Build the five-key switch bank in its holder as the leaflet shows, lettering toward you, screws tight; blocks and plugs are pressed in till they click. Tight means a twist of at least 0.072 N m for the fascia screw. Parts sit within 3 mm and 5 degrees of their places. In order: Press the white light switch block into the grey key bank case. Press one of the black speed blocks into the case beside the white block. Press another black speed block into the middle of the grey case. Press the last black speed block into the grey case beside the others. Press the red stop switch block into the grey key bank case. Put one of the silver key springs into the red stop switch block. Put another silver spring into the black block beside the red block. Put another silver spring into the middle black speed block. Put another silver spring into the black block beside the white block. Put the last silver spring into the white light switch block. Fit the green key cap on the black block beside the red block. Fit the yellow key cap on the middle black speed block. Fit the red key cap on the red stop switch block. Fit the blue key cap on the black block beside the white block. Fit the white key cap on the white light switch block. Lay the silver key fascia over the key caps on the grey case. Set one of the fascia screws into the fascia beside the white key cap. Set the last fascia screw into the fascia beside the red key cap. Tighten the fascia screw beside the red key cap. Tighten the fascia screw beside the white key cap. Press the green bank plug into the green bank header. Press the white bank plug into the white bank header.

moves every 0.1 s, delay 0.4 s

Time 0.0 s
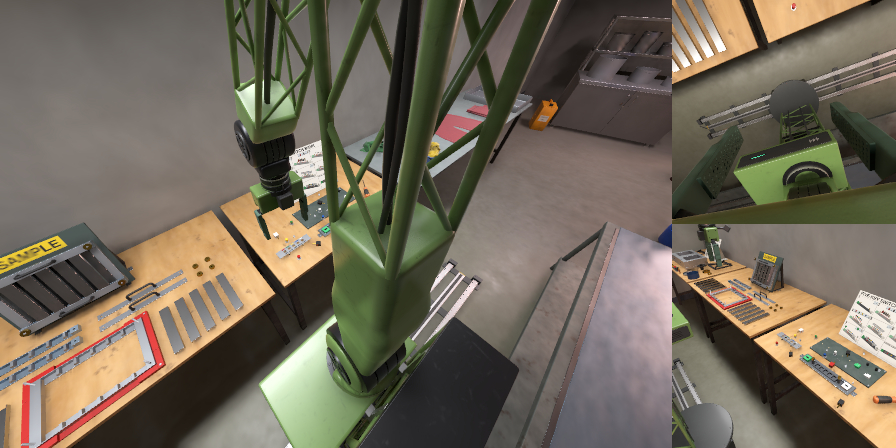C547 R464617353500600500580500560104e507464294

hold
B500503495
B500512482
B500524464
B499535448
B498541438
B496544433
B494542435
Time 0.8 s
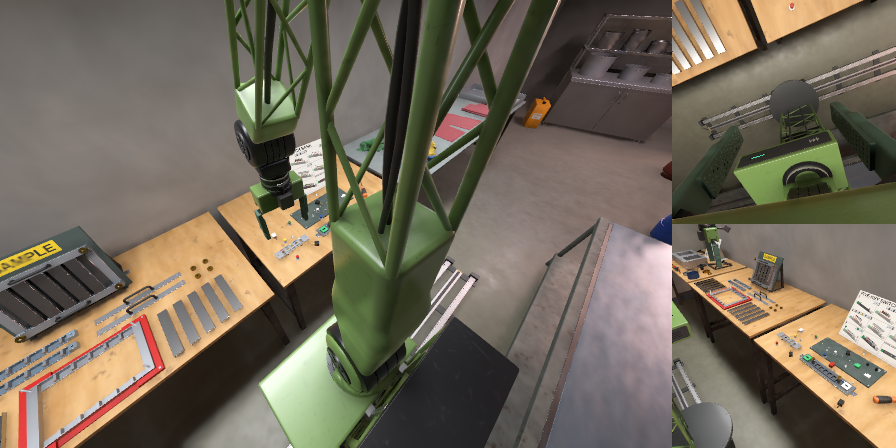C547 R464617353500600500580500560104e507464294

B493537443
B494528456
B495517472
hold
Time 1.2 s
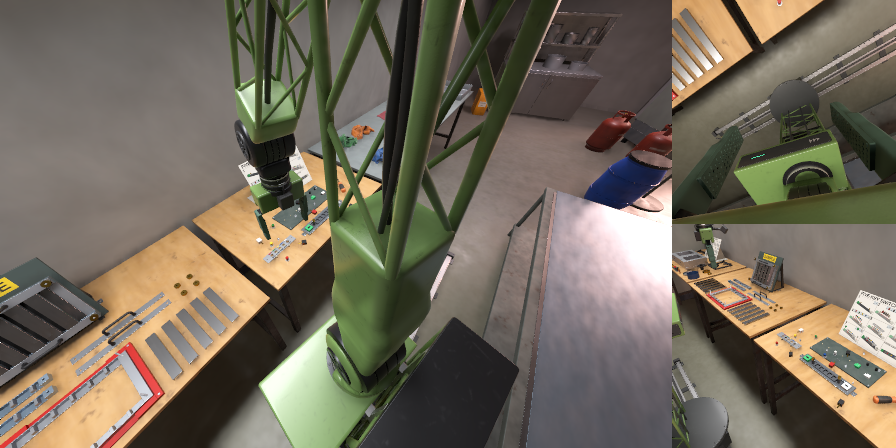C547 R464617353500600499580500560104e508464295

hold
hold
hold
hold
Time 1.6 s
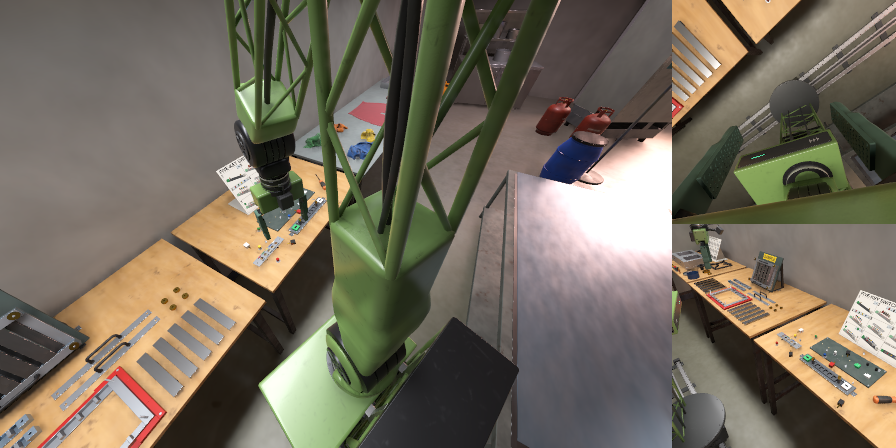C547 R464617353500600500580500560104e507464294

hold
hold
hold
hold
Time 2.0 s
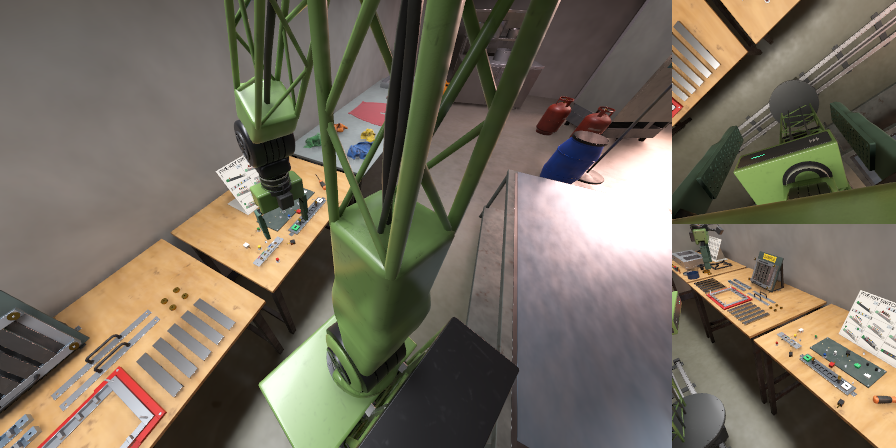C547 R464617353500600500580500560104e507464294

R500501500
R500505500e500505500
R500509500e500510500
R500513500e501514499
R500516500e501517499
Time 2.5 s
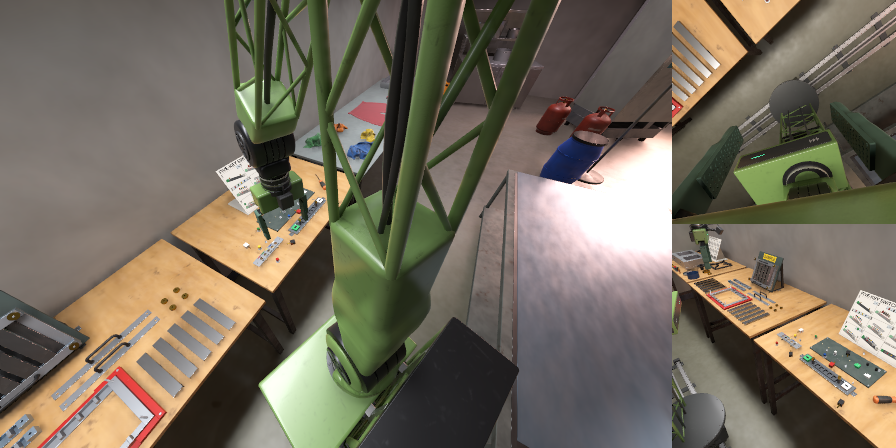C547 R464617353500600500580500560104e507464294

R500520500e500520500
R500524500e498521502
R500527500e496522506
R500524500e498521503
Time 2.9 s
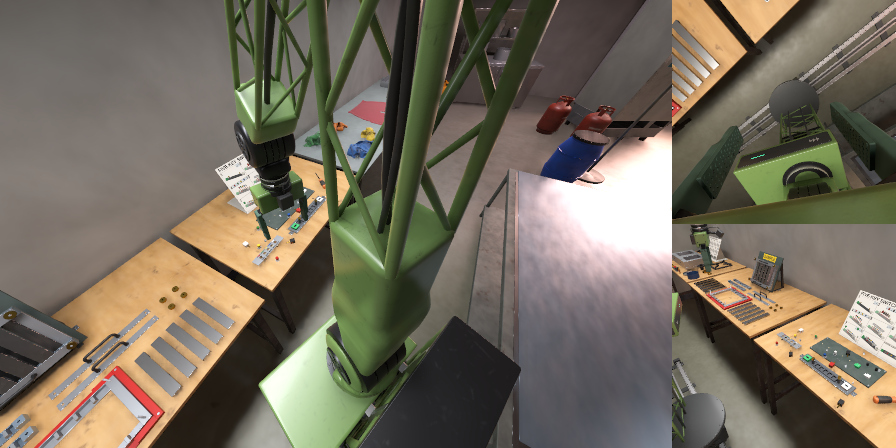C547 R464617353500600500580500560104e507464294

R500521500e500521500
R500519500e501521499
R500520500e500521500
R500521500e499520501
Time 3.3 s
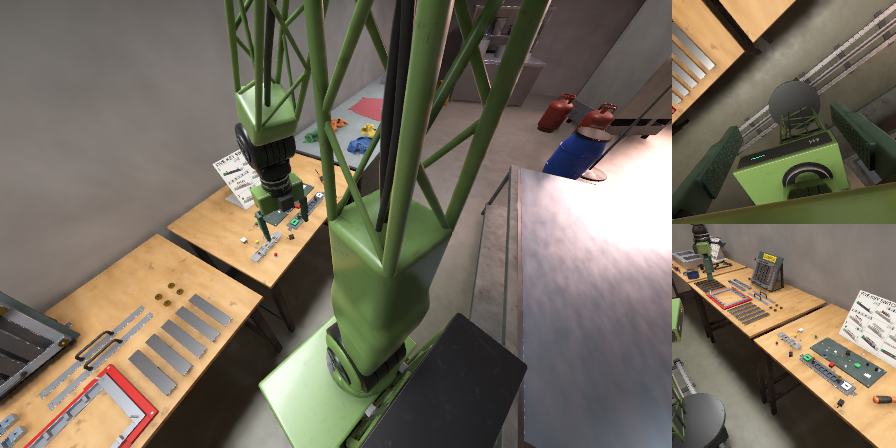C547 R464618353500600500580500560104e506464295

R500521500e500520501
R500520500e501521499
R500520500e500521499
R500520500e500521500
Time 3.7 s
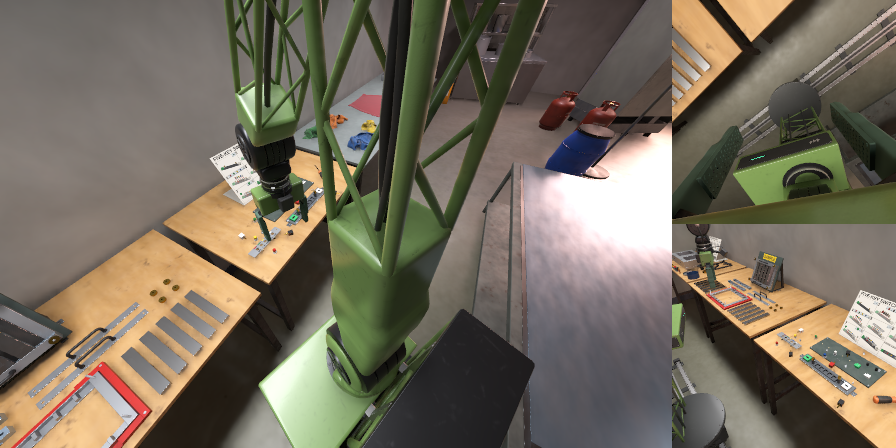C547 R464618353500600500580500560104e506464295

R500520501e500521500
R500521500e500521500
R500521500e500521500
R500521500e501521499
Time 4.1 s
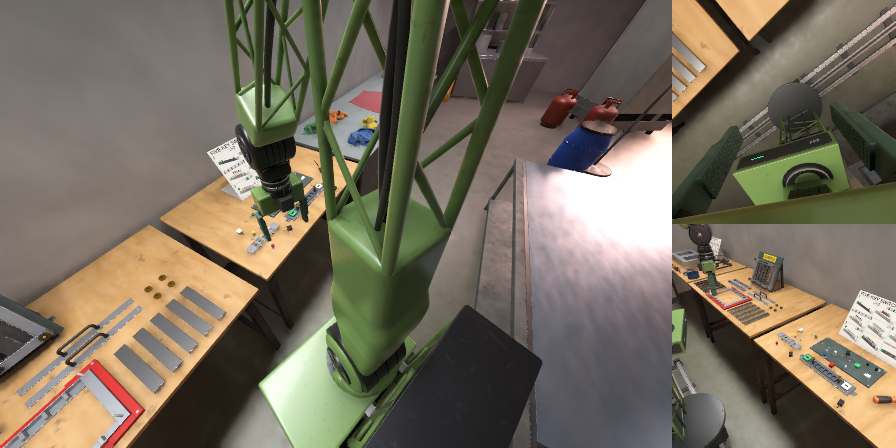C547 R464618353500600500580500560104e506464296

R500521500e500521500
R500520500e500521499
R500521500e500521500
R500520500e501521499
